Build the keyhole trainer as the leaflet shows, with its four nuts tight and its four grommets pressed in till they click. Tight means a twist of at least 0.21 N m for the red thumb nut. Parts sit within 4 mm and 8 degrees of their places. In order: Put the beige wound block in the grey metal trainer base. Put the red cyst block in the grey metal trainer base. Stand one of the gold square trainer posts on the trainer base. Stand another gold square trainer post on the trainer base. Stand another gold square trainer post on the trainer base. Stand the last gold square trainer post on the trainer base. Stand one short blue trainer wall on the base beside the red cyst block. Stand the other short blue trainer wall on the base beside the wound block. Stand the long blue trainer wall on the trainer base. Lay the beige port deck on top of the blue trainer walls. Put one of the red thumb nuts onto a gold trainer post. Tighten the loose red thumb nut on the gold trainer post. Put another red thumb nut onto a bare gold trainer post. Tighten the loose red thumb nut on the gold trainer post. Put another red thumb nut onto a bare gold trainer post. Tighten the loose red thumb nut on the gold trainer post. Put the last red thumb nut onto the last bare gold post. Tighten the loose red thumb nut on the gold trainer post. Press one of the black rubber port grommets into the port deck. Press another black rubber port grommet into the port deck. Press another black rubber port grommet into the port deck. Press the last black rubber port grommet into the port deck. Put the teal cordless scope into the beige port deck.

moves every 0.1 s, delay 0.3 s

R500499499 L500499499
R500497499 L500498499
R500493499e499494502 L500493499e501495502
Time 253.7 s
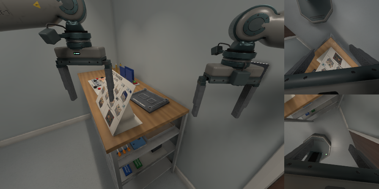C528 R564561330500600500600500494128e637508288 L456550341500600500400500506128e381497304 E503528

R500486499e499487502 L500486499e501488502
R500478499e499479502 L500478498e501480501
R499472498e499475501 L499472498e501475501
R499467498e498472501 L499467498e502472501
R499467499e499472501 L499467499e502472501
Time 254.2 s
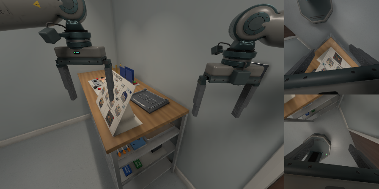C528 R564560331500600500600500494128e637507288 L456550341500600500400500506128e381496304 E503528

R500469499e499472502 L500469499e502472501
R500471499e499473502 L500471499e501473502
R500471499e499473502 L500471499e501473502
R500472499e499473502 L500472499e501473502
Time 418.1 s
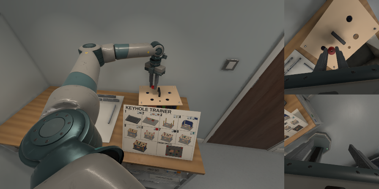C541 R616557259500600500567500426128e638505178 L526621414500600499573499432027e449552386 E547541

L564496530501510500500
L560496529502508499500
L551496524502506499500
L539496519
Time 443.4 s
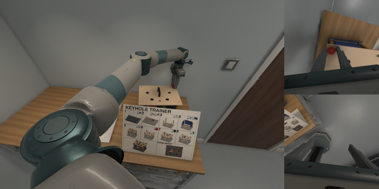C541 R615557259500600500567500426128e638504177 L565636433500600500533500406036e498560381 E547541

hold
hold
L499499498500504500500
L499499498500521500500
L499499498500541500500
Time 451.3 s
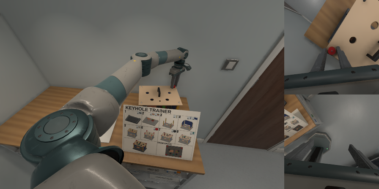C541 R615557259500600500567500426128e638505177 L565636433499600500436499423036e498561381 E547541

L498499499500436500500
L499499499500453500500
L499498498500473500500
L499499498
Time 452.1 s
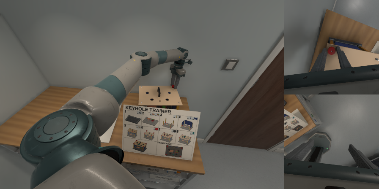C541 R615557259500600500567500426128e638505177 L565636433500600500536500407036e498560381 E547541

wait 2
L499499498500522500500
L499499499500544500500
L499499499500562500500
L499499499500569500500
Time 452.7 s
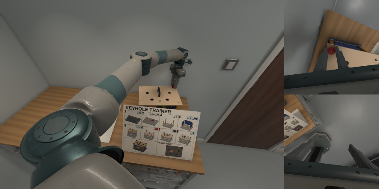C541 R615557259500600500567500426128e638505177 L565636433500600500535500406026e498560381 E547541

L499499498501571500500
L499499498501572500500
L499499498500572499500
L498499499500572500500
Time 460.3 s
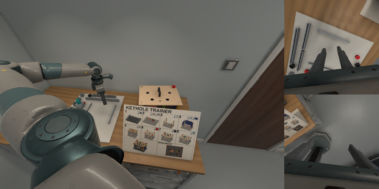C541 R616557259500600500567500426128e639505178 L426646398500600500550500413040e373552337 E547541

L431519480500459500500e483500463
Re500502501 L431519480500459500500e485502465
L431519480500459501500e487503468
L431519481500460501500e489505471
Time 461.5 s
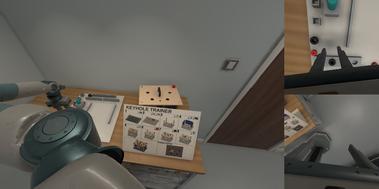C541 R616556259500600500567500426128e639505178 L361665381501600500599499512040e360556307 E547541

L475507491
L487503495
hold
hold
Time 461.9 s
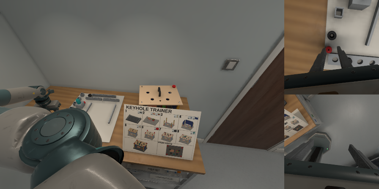C541 R616556259500600500567500426128e639505178 L346670377501600500599499515040e360560305 E547541

hold
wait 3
L501498500
hold
hold
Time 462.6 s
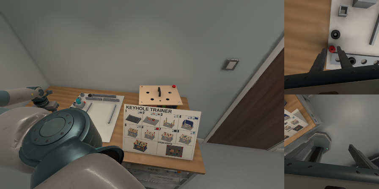C541 R616556259500600500567500426128e639505179 L345670377500600500599500514040e359560305 E547541

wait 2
L501500496
L501501494
L501504494
L500506496
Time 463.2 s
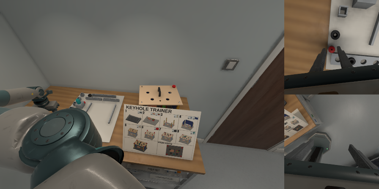C541 R616556259500600500567500426128e639505178 L345670377500600500599500514040e359560305 E547541

L500509498
L500511499
L500512499
L500511499
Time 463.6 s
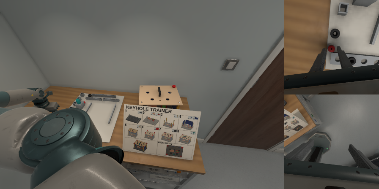C541 R616556259500600500567500426128e639505179 L345672376500600500599500514040e359561305 E547541

L500508499e501510503
L500505499
hold
hold
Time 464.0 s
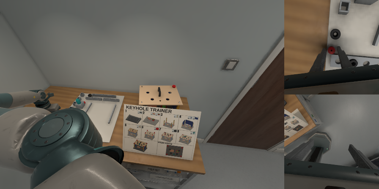C541 R616557259500600500567500426128e639505178 L346676376500600500599500514040e360563306 E547541

hold
L500499498500500500460
hold
hold
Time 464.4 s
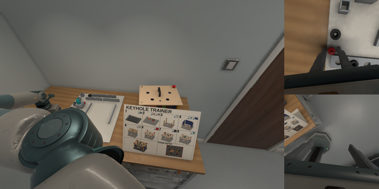C541 R616557259500600500567500426128e639505178 L345677376500600500599500514040e360564305 E547541

L500499499
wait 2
L501490499
L503480500
L515471504500499500500
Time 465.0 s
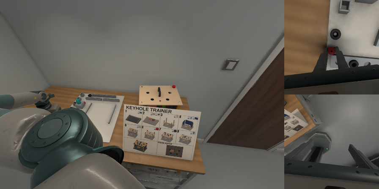C541 R616557259500600500567500426128e639505178 L345677376500600500599500514027e360564306 E547541

L529468509500497500500e499478502
L544468515500492500500e501478509
L554469520500488499500e502480514
L560471522500485499500e505482518
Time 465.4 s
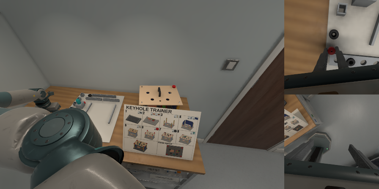C541 R617557259500600500567500426128e639505179 L349670378500600500599500515027e360559305 E547541

L562473522500483499500e506486521
L564474522500481500500e507489523
L564475522500480500500
L564475522500480500500
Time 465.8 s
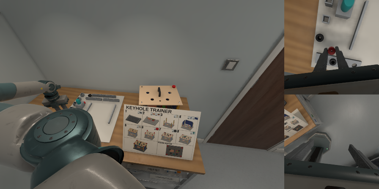C541 R616557259500600500567500426128e639505178 L367661384500600500595500530027e360553310 E547541

L565476523500480499500
L565477523500480499500e514500535
L565478523500480499500e515503535
L565478523500481499500e517504536
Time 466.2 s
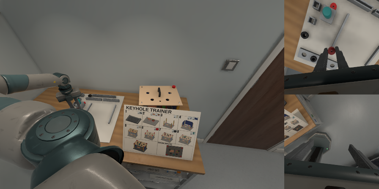C541 R616557259500600500567500426128e639505178 L387654392499600500587500550027e364550319 E547541

L565478523500481500500e519503538
L565478522500480500500e522503540
L565478523500480500500e525504542
L565479523500480500500e528507544
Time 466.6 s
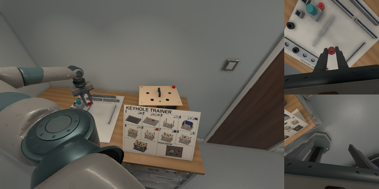C541 R616557259500600500567500426128e639505178 L408647400500600500574500568027e369551330 E547541

L566479523500480500500
L566479523500480500500
L565479523500481500500
L565479523501481499500
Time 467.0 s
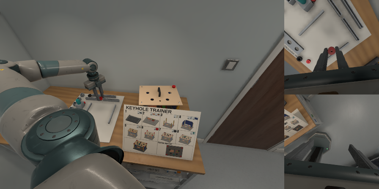C541 R616557259500600500567500426128e639505178 L429640407500600500557500582027e377552343 E547541

L565479523501481499500
L565479523501480500500
L565479523500480500500
L566479523500480500500
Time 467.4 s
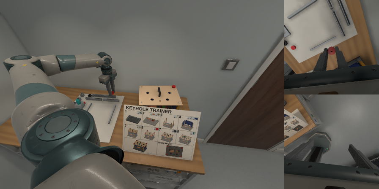C541 R616557259500600500567500426128e639505178 L450634415500600500538500593027e389554357 E547541

L566479523500481500500
L566479523501483500500e557499536
L565480522501486500500e558498533
L563480522501490500500e560496530
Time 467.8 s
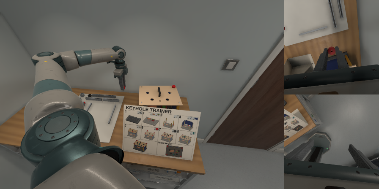C541 R616557259500600500567500426128e639505178 L471628423500600500517500599027e404555369 E547541

L559481520e558496526
L550483517501497500500
L538487513
L524491508
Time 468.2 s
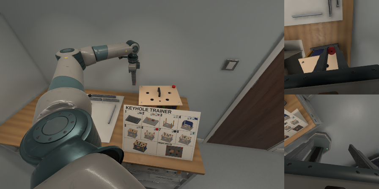C541 R616557259500600500567500426128e638505178 L491622430500600500504500600027e423554379 E547541

hold
hold
hold
hold
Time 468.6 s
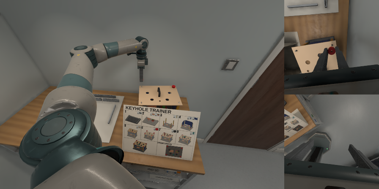C541 R616557259500600500567500426128e638505178 L500619434500600500502500600027e432553382 E547541

hold
L499506498
L498513498
L498523499
L499529499
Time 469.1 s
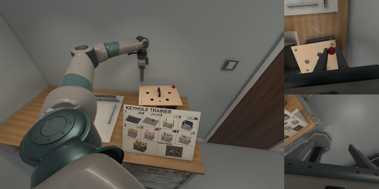C541 R616557259500600500567500426128e638505178 L501619434500600500503500600027e432553382 E547541

L499530499
L500527498
L500520498
L500513498
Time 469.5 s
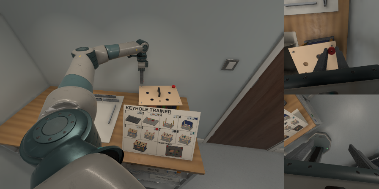C541 R616557259500600500567500426128e638505178 L500627434500600500503500600027e432556382 E547541

L500507498
L500504498
L500503499
L500502499
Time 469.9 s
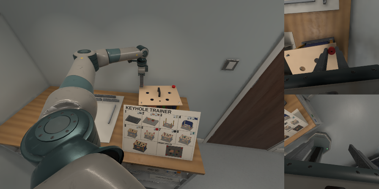C541 R616557259500600500567500426128e638505178 L500633434500600500503500600027e432558382 E547541

L500501499
hold
hold
hold
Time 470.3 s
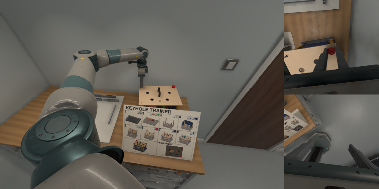C541 R616557259500600500567500426128e638505178 L500635434500600500503500600027e433559382 E547541

L500501498
L500503498500504500500
L500503498499523500500
L500501499500544500500
L500501498500561500500e503498501
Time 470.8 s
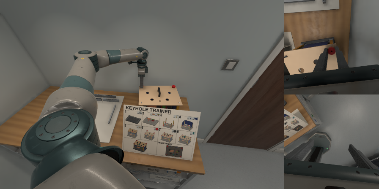C541 R616557259500600500567500426128e638505178 L500636434500600500503500600027e433559382 E547541

L500501498500570500500
L500501498500573500500
L500501499500574500500
L500501499500574500500
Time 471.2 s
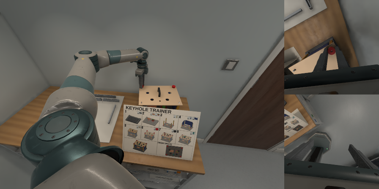C541 R616557259500600500567500426128e638505178 L501636434500600500556500583027e433558383 E547541

L499501499500575500500
L499501499500575500500
L499501499500575500500e503499501
L499500499500574500500
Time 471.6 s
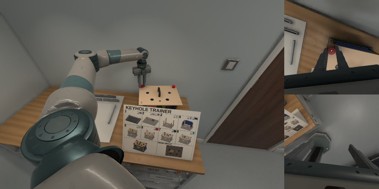C541 R616557259500600500567500426128e638505178 L501636434500600500599500517027e433559383 E547541

L500500499500574500500
L500500499500575500500
L500500499500575500500
L499500499500575500500
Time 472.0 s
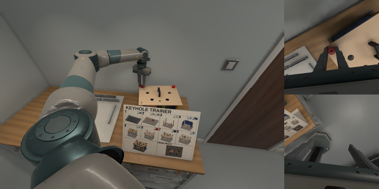C541 R616557259500600500567500426128e638505178 L500636434500600500580500440027e433558383 E547541

L499500499500574499500
L499500499501574499500e503499502
L499500499501575499500
L500500499501575499500
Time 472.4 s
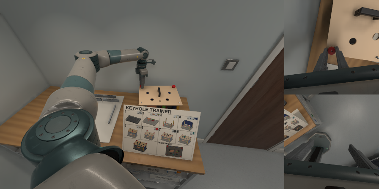C541 R616557259500600500567500426128e638505178 L501636434499600499510499401027e434559383 E547541

L500500499500575499500
L500500499500574499500
L500500499500574499500
L500500499501575499500e503499502
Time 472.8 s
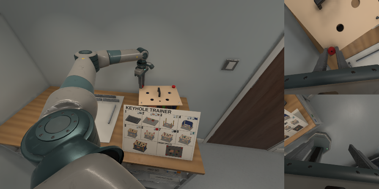C541 R616557259500600500567500426128e638505178 L500636434500600499435499424027e433559383 E547541

L500500499501575499500
L500500499500575499500
L500500499500571499500
L500500499500552499500
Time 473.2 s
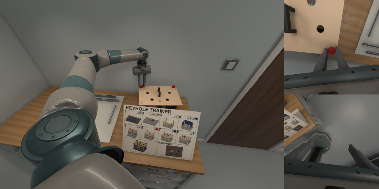C541 R616557259500600500567500426128e638505178 L500636434499600500400499496027e433558383 E547541

L500500499500530499510
L500500499500513499509
hold
hold
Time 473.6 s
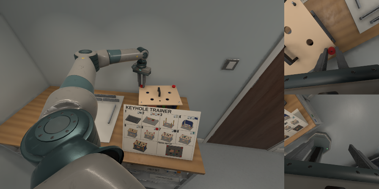C541 R616557259500600500567500426128e638505178 L500635434499600500417500555036e433558383 E547541

L500498498501497500500
L500498498500478500500
L500498498500457500500
L500499499500440500500e505498502
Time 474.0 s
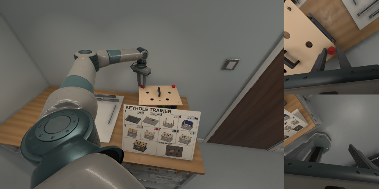C541 R616557259500600500567500426128e638505178 L500636434500600500418500558036e433558382 E547541

L500499499500432500500
L500498499500429500500
L500498498500429500500
L500499498500428500500
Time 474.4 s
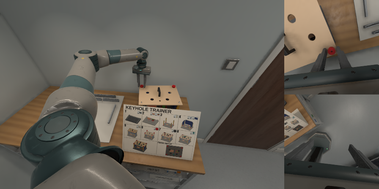C541 R616557259500600500567500426128e638505178 L500636434500600500400500507036e433558382 E547541

L500499498500428501500
L500499498500428500500
L500498499500428500500e503498501
L500498499500428500500
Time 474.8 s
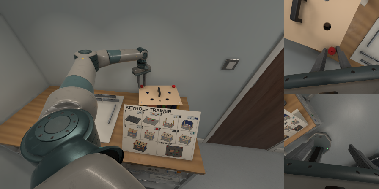C541 R616557259500600500567500426128e638505178 L500636434500600500425500434036e433558382 E547541

L500498499500428500500
L500499498500428500500
L499499498500429500500
L499499498500429501500
